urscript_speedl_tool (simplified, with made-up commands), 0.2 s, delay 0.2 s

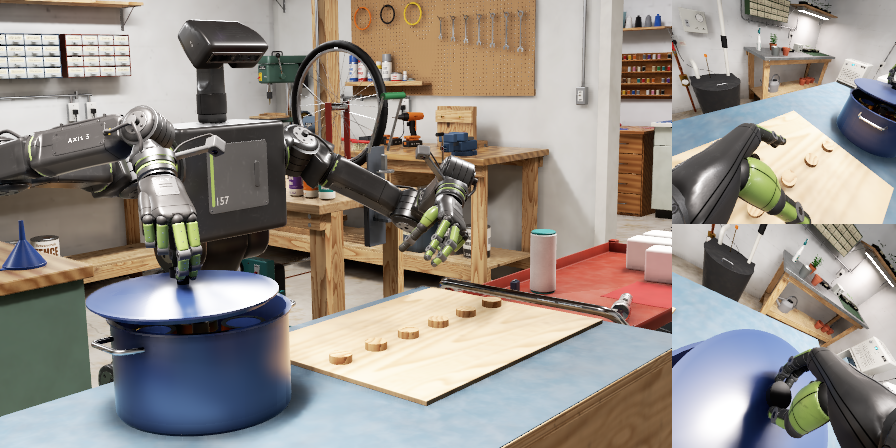R -234 280 1247, 0 100 0, 41 0 -91, 29, tips 16 23 124, 25 67 125, 8 67 125, -10 43 56, -22 42 51. L 149 345 1630, -65 71 -28, -41 -1 91, 96, tips 15 10 124, 23 -100 126, 6 -104 125, -10 -40 66, -21 -39 60. Base. Camera 1383, 0 17 98, 100 3 0

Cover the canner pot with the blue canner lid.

right: speedl(in_tool([0.057, -0.060, 0.021, 0.00, 0.00, 0.00]), a=5)
right: rq_move(218)
right: set_thumb([0.000, 0.000, 0.000])
right: set_index([0.000, 0.000, 0.000])
right: set_middle([0.000, 0.000, 0.000])
right: set_ring([0.000, 0.000, 0.000])
right: set_little([0.000, 0.000, 0.000])
left: speedl(in_tool([0.000, 0.000, 0.000, 0.00, 0.00, 0.00]), a=5)
left: rq_move(0)
left: set_thumb([0.000, 0.000, 0.000])
left: set_index([0.000, 0.000, 0.000])
left: set_middle([0.000, 0.000, 0.000])
left: set_ring([0.000, 0.000, 0.000])
left: set_little([0.000, 0.000, 0.000])
set_base([0.000, 0.000, 0.00])
